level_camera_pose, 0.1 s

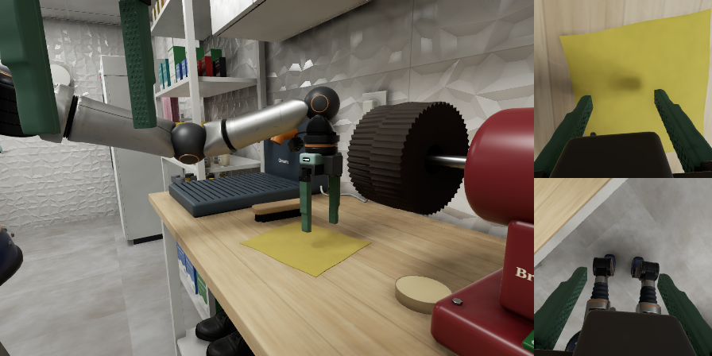R -117 -8 220, 0 100 0, -28 0 -96, 80. L 100 205 580, -2 100 -4, -78 -4 -63, 70. Camera 1100, -1 19 98, 100 4 0
R471498305500600500472500404080 L525551395498600496422496437070

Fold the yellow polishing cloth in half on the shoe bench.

L527556396498600497421497438070
